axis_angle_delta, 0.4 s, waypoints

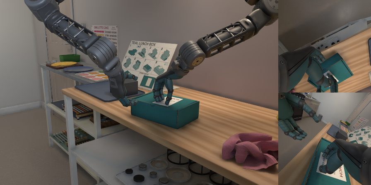R -132 -47 948, -5 8 -100, 70 71 2, 32, tips 15 23 125, 21 70 125, 4 70 125, -12 71 121. L -176 68 1001, 77 -57 -29, 24 -17 96, 70, tips 15 -4 124, 21 -89 126, 4 -89 125, -13 -89 122. Base. Camera -1119 -41 1250, 96 9 -27, 9 -100 0

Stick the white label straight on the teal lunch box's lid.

right position: 0.0 -0.2 1.6; rotation: -0.94 -0.13 -0.32 0.1; gripper: 3.9; thumb: 0.1 -0.6 -0.1; index: 0.0 0.6 0.0; middle: 0.0 0.7 0.0; ring: 0.0 0.5 0.1
left position: 0.0 0.0 0.0; gripper: 7.0; thumb: 0.0 0.0 0.0; index: 0.0 0.0 0.0; middle: 0.0 0.0 0.0; ring: 0.0 0.0 0.0
base: 0.0 0.0 0.0
